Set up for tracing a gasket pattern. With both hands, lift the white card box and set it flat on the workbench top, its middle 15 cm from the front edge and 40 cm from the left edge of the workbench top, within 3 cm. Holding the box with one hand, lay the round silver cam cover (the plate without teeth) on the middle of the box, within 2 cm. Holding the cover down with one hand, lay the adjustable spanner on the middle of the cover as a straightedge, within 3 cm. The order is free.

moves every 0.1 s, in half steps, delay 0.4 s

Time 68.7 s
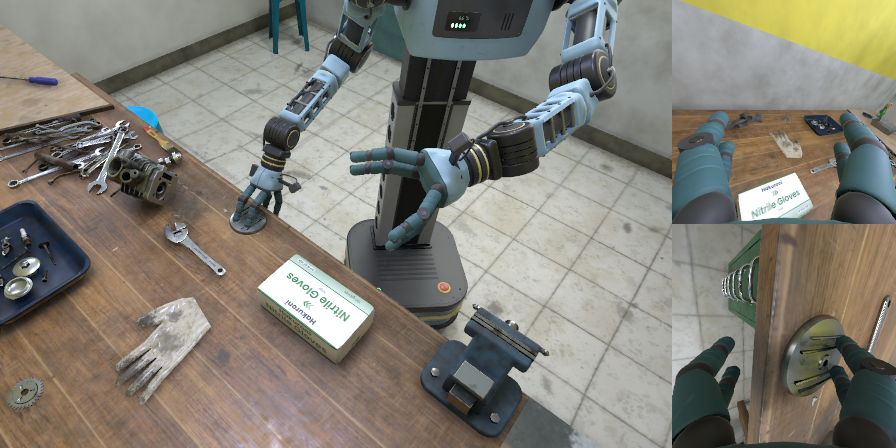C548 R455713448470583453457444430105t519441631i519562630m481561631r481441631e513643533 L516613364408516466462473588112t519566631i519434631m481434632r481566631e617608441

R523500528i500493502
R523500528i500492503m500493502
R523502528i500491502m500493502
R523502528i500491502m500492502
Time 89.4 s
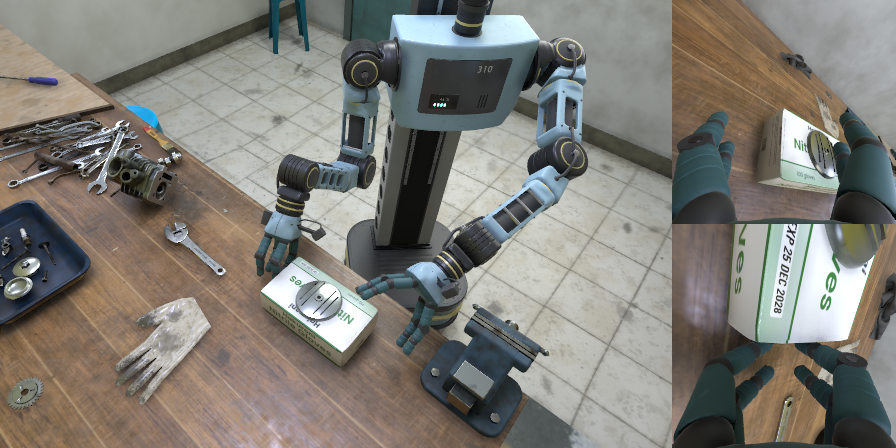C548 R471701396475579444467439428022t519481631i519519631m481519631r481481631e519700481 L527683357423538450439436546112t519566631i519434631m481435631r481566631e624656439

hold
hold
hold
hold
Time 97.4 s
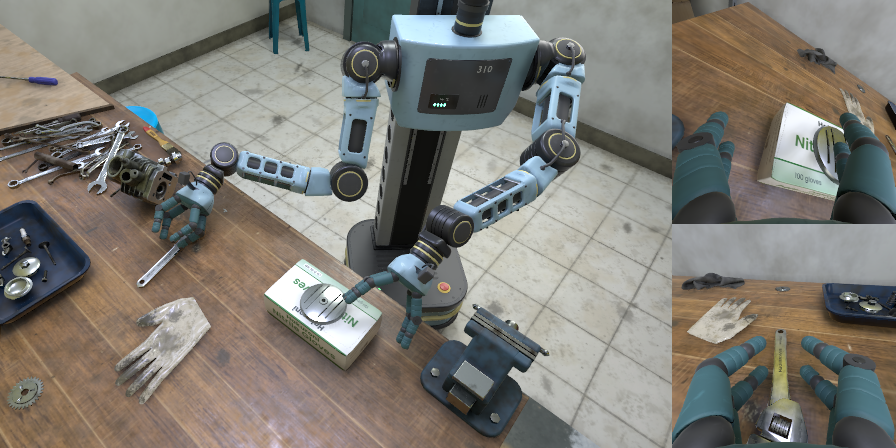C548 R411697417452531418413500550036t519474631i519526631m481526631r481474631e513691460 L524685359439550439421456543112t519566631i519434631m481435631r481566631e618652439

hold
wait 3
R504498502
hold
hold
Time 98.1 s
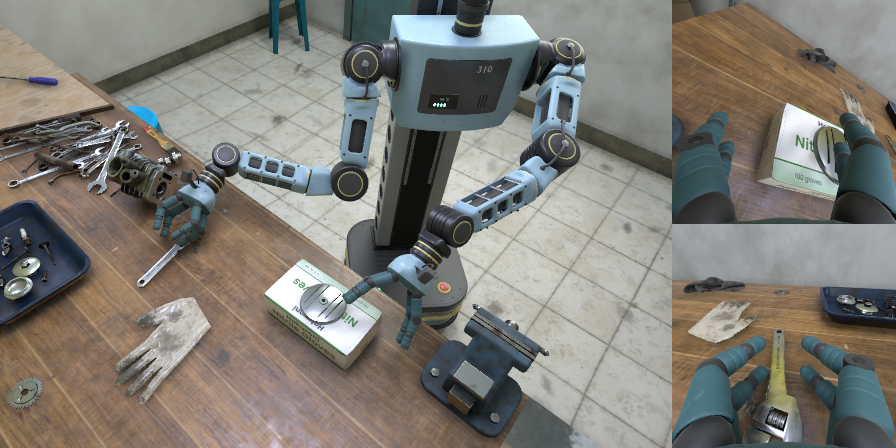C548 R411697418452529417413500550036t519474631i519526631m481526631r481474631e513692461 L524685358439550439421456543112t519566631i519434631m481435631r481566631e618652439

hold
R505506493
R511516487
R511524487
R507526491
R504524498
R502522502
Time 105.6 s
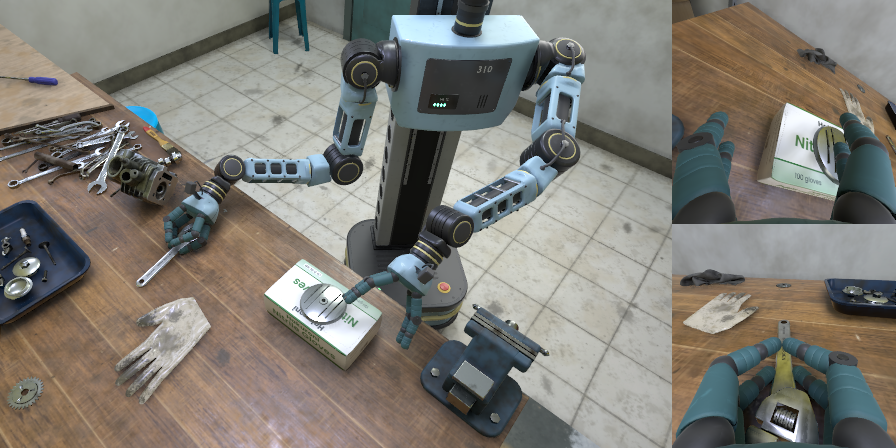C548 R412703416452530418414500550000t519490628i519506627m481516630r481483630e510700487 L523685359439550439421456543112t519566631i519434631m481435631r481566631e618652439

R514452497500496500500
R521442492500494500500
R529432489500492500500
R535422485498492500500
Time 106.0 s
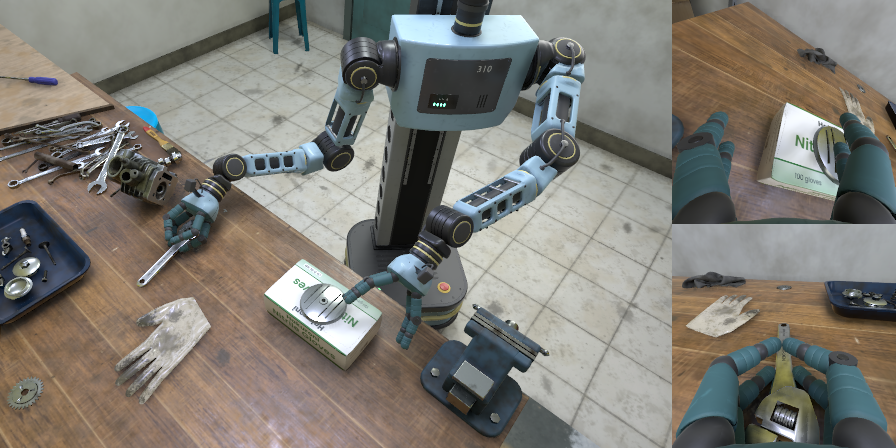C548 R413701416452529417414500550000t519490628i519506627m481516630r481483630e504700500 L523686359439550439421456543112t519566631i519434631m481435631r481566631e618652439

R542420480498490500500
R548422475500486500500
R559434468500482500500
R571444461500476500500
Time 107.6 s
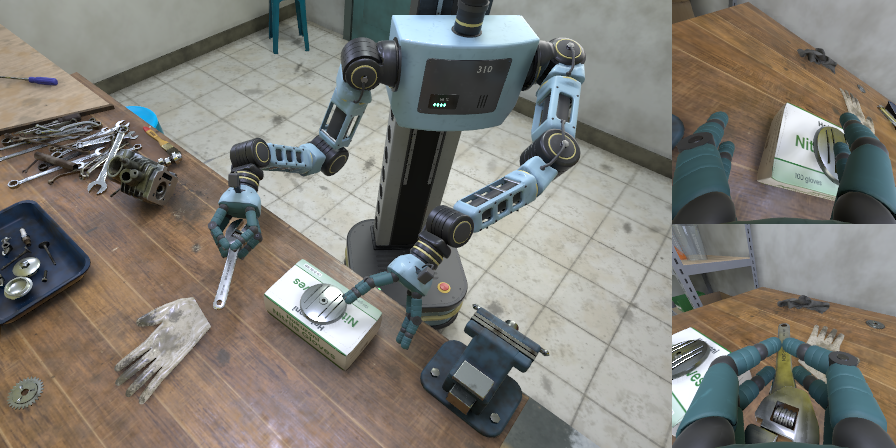C548 R454676390494530405400500507000t519490628i519506627m481516630r481483630e500699494 L523686358439550439421456543112t519566631i519434631m481435631r481566631e618652439

R593496443500468500500 L497528512
R590500451500470500500 L499524510
R581502464500476500500 L501518508
R572504479498482500500 L501514506
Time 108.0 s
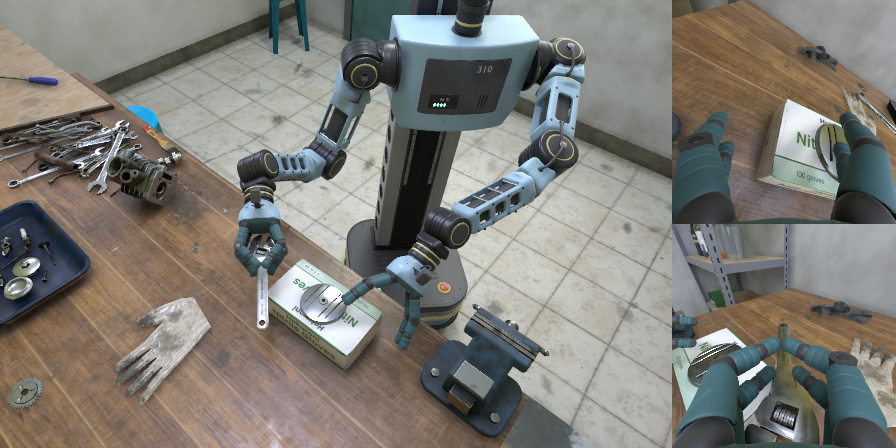C548 R468676381510529405401500489000t519490628i519506627m481516630r481483630e498698489 L523687359439550439421456543112t519566631i519434631m481435631r481566631e618653439

R564508496 L500512504
R559512507 L500510504
R551514513500496500500 L502508504
R546512516500498500500
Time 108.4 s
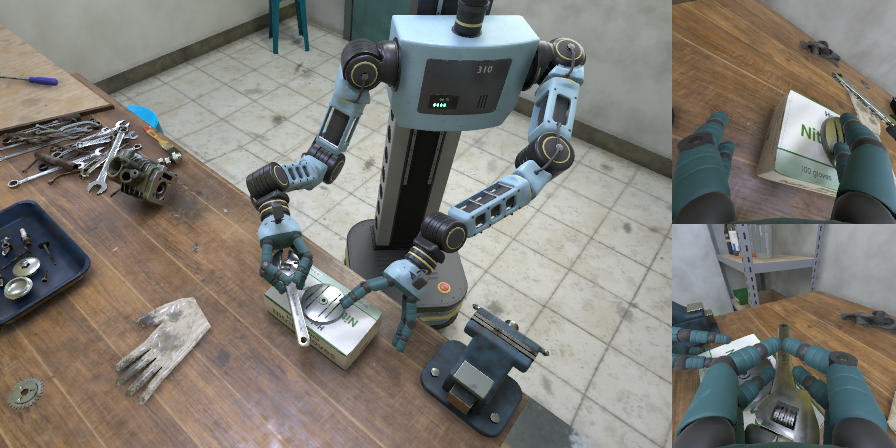C548 R484677371527530408404500472000t519490628i519506627m481516630r481483630e497697484 L522692360439551439421456543112t519566631i519434631m481435631r481566631e617655440

R533508513
Lr500497501
hold
hold
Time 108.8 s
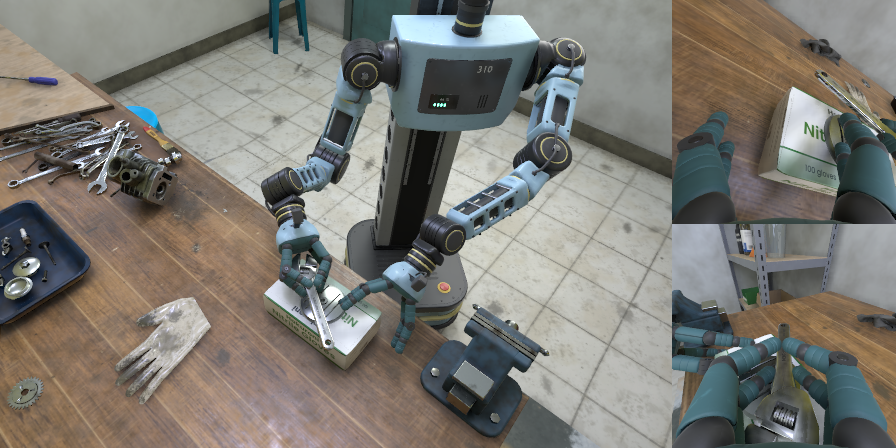C548 R493679372530529409405500469000t519490628i519506627m481516630r481483630e501698485 L522694360439550439421456543112t519566631i519434631m481435631r481568631e616655441

Lr500495502
hold
Lr500494502
R502498502
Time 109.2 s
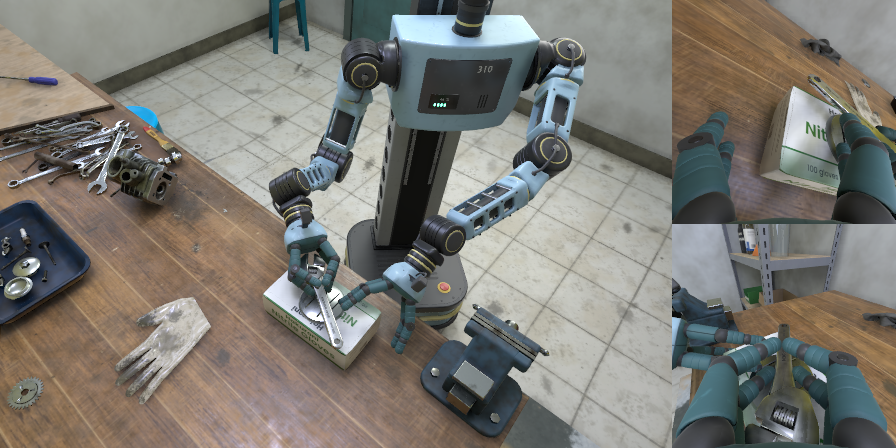C548 R496680373530529409405500469000t519490628i519506627m481516630r481483630e503699487 L522694360439550439421456543112t519566631i519434631m481435631r481569630e616655441

R502502502 Lr500494502
R502508502
R502510502
R500512502 Lr500495502
R500510502
R500510502 Lr500494502
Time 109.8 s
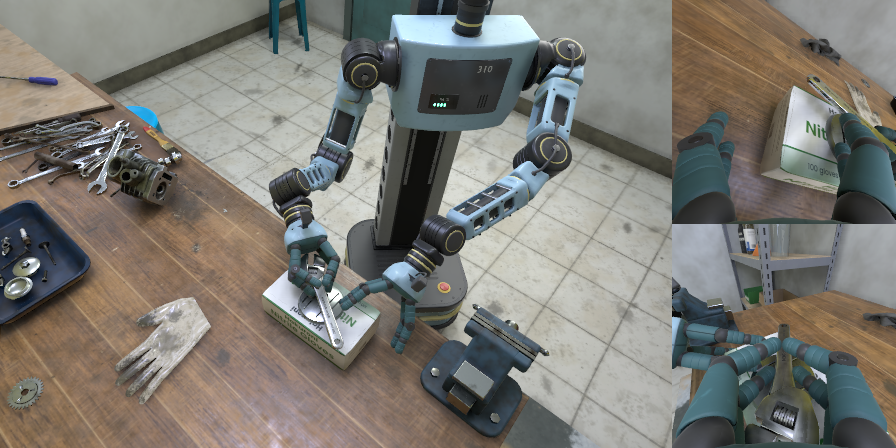C548 R496681373530529409405500468000t519490628i519506627m481516630r481483630e503699487 L522694361439550439421455543112t519566631i519434631m481435631r481567631e616656441

hold
Ri500501500m500489496
R502498502t500496501i500505502m500494498r500506498 Lr500495502
R502496502t500490502i500513503m500502500r500499500
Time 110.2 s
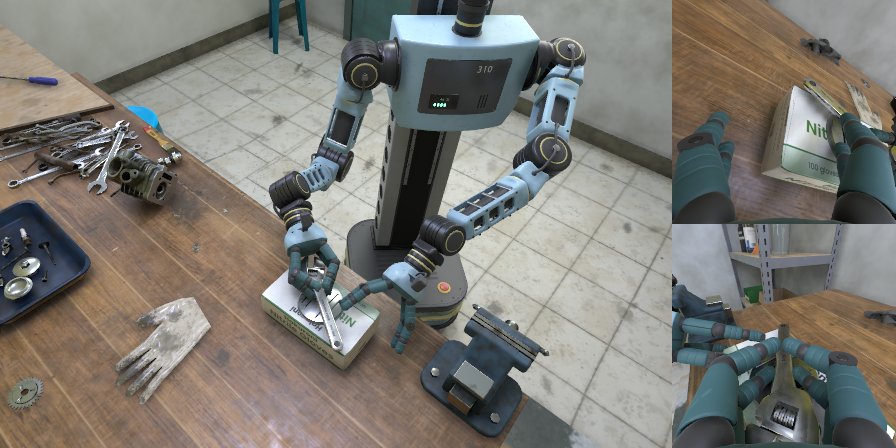C548 R496683373530529409405500468000t519490628i519506627m481516630r481483630e504699488 L522694360439550439421455543112t519566631i519434631m481435631r481566631e616656441

R502494502t500488503i500516504m500506501r500495501 Lr500496502
Rt500488502i500515503m500509501r500492501
R500496502t500488501i500515502m500513501r500487501
Rt500491500m500510500r500490500
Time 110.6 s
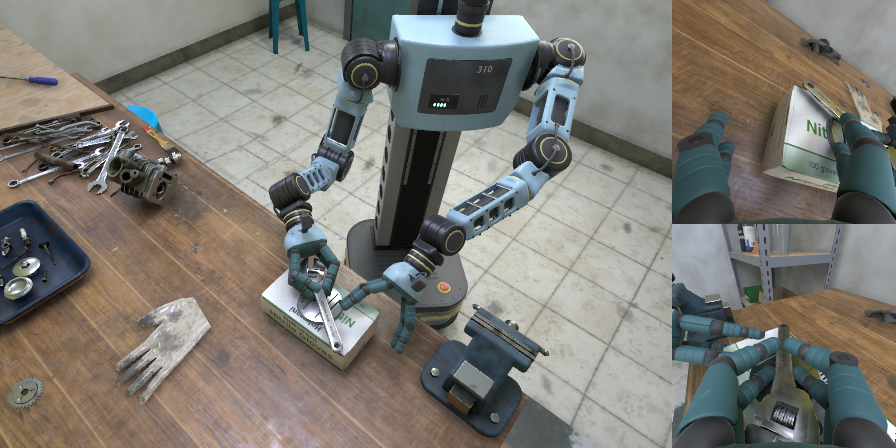C548 R496683373530529409405500468004t519488629i519508628m481517630r481482630e504699488 L522694360439550439421455543112t519566631i519434631m481435631r481565631e616656441

Rm500506500r500494500
R502498502 Lr500497501
hold
hold
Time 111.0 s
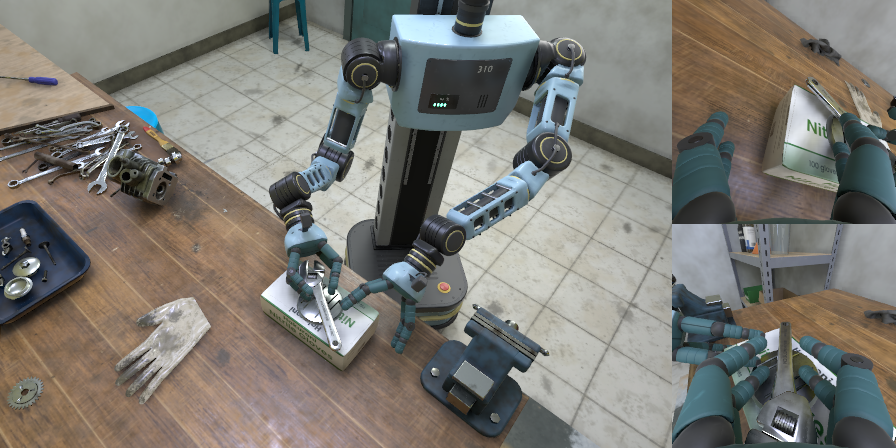C548 R496683373530529409405500468037t519473631i519526631m481527631r481473631e504699488 L522694361439550439421456543112t519566631i519434631m481435631r481565632e616655441

hold
R502482502 L504488502
R500466502 L506474499r500497501
R500450504502500502500 L510464497
R497444510 L512456499r500501500
R490438525508500503500 L520452504500502498500r500503499
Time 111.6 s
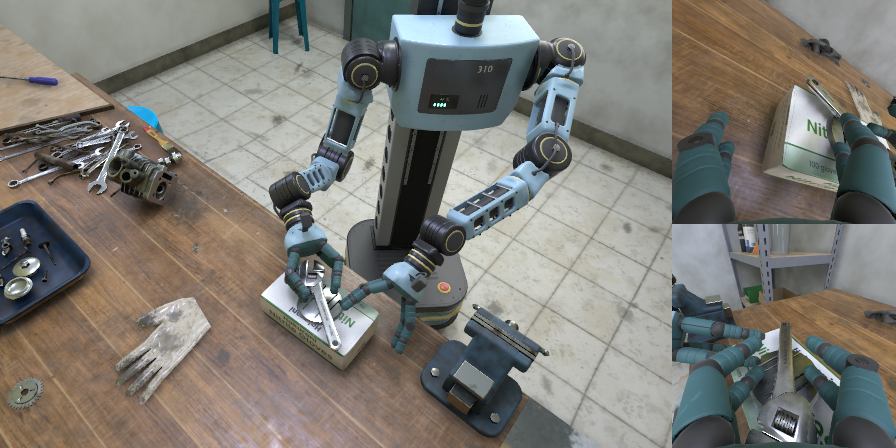C548 R496683373530529409405500468045t519469631i519530631m481530631r481470631e504699488 L522694360439550439421456543112t519566631i519434631m481435631r481565631e616656441

R480436542513500505500 L533446509502502498500
R468432565521500506500 L550438519506504497500
R458428584527500508500 L567426528508504497500
R451428595529500511500 L580420535508506495500
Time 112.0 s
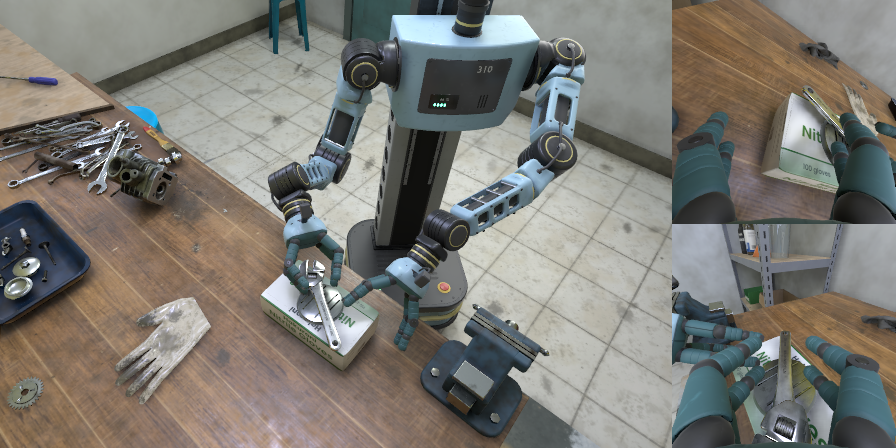C548 R496676373530530410405500468045t519469631i519530631m481530631r481470631e502698485 L523689360439551439421456543112t519566631i519434631m481435631r481564632e618654440

R451430597531500511500 L584416536510506495500
R458438584527500510500 L573426533508506495500
R466450567523500508500 L559442527508504497500
R480468542 L538464519
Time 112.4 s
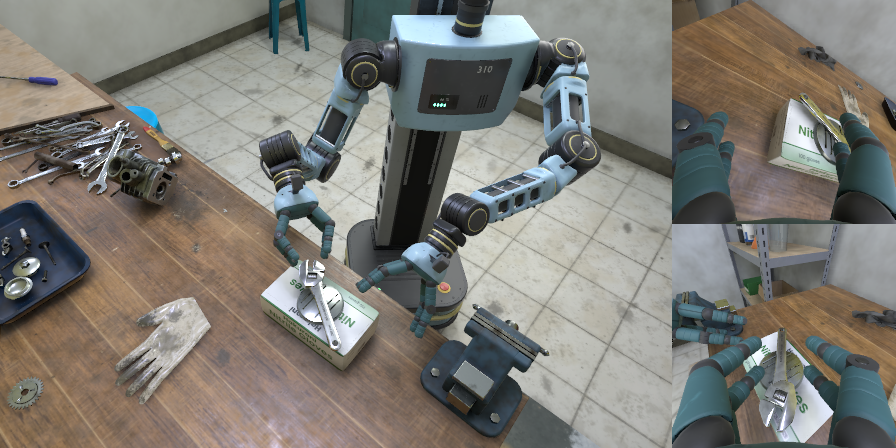C548 R490665383529541414405500469045t519469631i519530631m481530631r481470631e494696484 L531679362439553442421456543112t519566631i519434631m481435631r481566631e628651437

R490484523
L509492505
hold
hold
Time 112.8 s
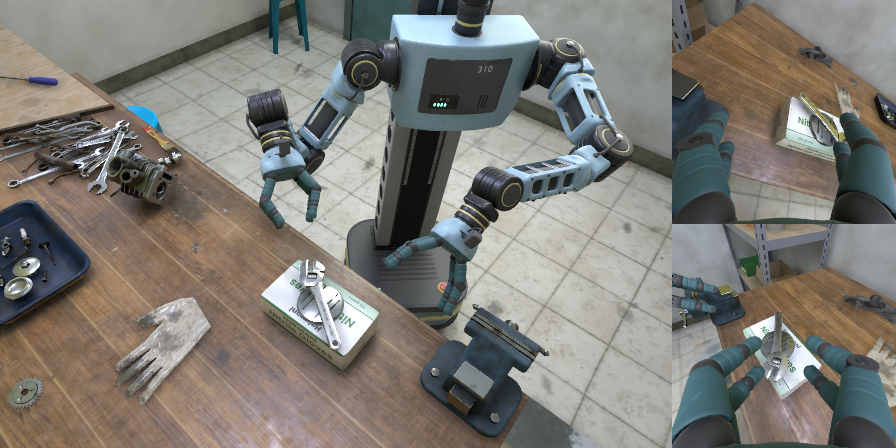C548 R483656396526554420405500469045t519469631i519530631m481530631r481470631e483690482 L542668367439557445421456543112t519566631i519434631m481435631r481566631e641646435

hold
hold
hold
hold
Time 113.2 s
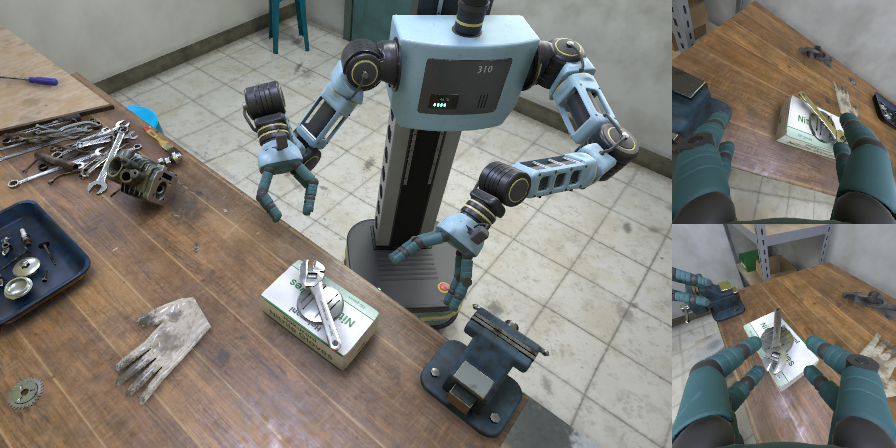C548 R482655398526556421405500469045t519469631i519530631m481530631r481470631e481688481 L544667368438558446421456543112t519566631i519434631m481435631r481566631e644645435

hold
hold
hold
hold
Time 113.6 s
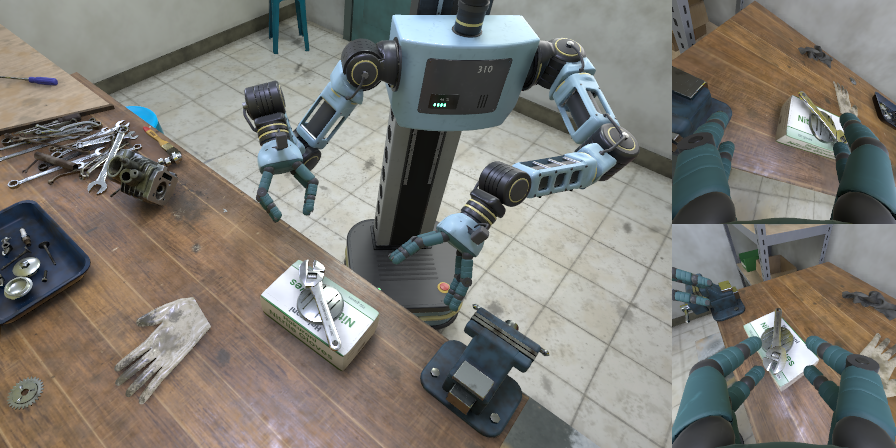C548 R482655398526556421405500469045t519469631i519530631m481530631r481470631e481688481 L544667368438558446421456543112t519566631i519434631m481435631r481566631e644645435

hold
hold
hold
hold
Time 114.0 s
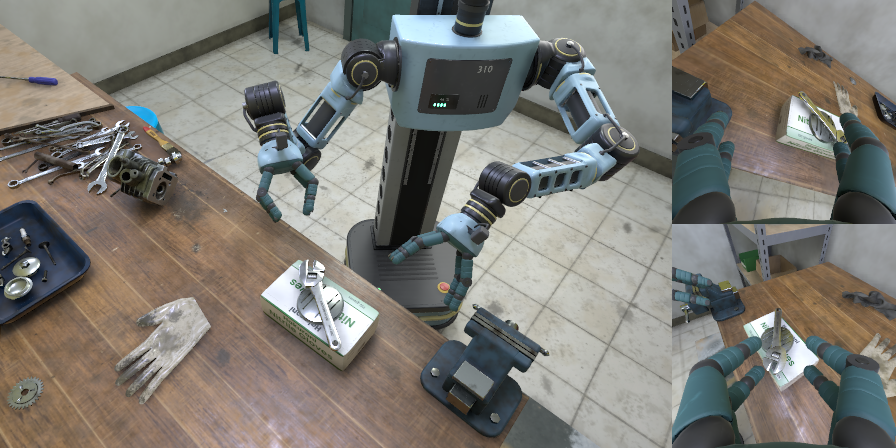C548 R482655398526556421405500469045t519469631i519530631m481530631r481470631e481688481 L544667368438558446421456543112t519566631i519434631m481435631r481566631e644645435

done
